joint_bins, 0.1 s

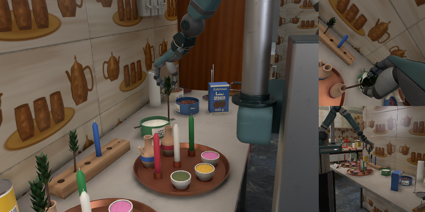R joints -64 23 120 0 -14, 281 472 281, 14 -5 -99, 26 97 -1, 26, tips 15 26 125, 24 67 125, 7 67 125. Torso joints 872. Base. Camera -639 168 529, 89 33 -32, 33 -94 -5

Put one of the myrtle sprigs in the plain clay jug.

128 131 130 121 129 59 128 128 128 128 128 128 128 128 128 128 128 128 128
